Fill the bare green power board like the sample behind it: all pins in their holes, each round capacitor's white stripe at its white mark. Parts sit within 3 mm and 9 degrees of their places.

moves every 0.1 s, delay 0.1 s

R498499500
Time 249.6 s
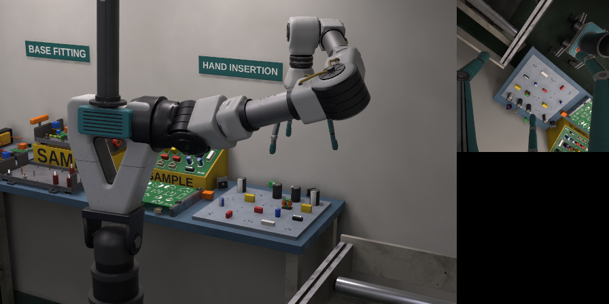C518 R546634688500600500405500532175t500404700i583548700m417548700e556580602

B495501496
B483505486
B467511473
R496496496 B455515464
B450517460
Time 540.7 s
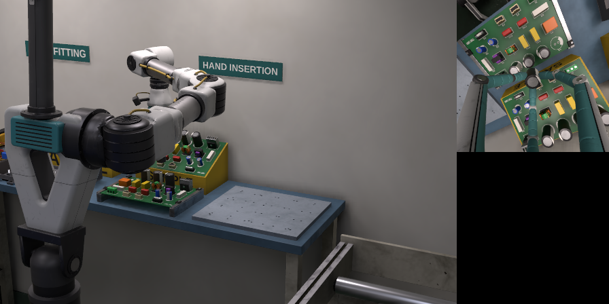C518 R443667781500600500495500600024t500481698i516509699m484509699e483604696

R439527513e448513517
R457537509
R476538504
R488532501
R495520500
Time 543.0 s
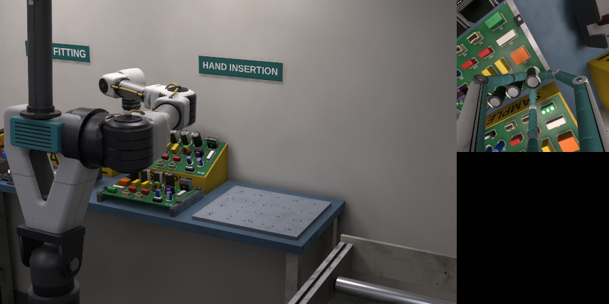C518 R422686785500600500496500600024t500481698i516509699m484509699e464614703

hold
Rt500519494i473483487m525485489
Rt500521492i470481485m528484487
R499503499t500524491i467479483m531482485
hold
Rm531482486
R499501499
R499500499t500523493i469480485m529483487
R499499499t500511497i484490494m514492495
Rt500499500i500500501m500500501
Ri501500500m499501500
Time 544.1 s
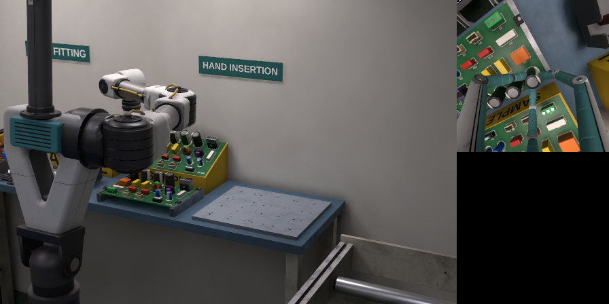C518 R422686785500600500496500600026t500480698i517510699m483509699e464614703

Rt500499500i501501500m499501500
Rt500499499i501501499m499501499
Rt500498500i501501500m499501500
Rt500498500
Rt500499500i501501500m499501500
R499494499t500499501i503501500m497501501
R499486499t500499501i503501500m497502501
R495475494499504500500t500493501i507504500m493504500
R488465485498509501500t500488500i511506500m489507500e503481499
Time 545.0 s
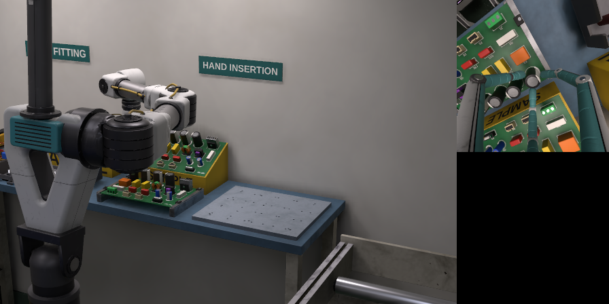C518 R422685785500600500496500600034t500476699i521512699m480511699e464614703

R477458471498517502500t500483500i514508500m486508500e513478497
R466455457498525501500t500486500i512507500m488507500
R462458450499526500500
R463463453501522499500
R472473465501515498500
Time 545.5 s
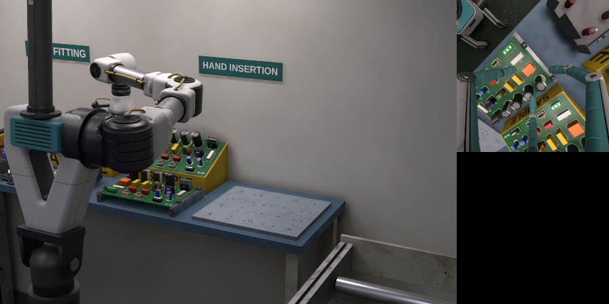C518 R412669773499600499521501598074t500456699i537521699m463521699e470605701

R482484479
hold
hold
hold
hold
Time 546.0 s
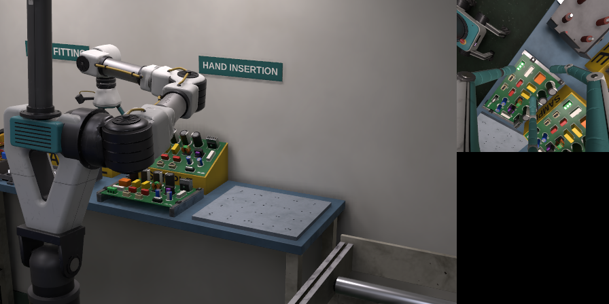C518 R407664766500600500531500595074t500456699i538522699m463522699e471603701

hold
hold
hold
hold
hold
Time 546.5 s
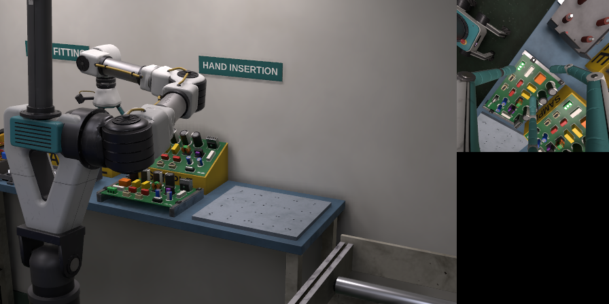C518 R407664766500600500531500595074t500456699i538522699m463522699e471603701

hold
hold
hold
hold
hold
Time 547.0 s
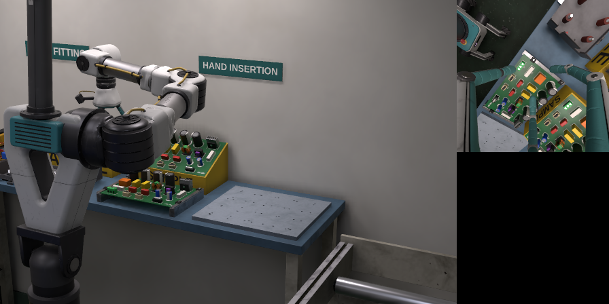C518 R407664766500600500531500595074t500456699i538522699m463522699e471603701

done
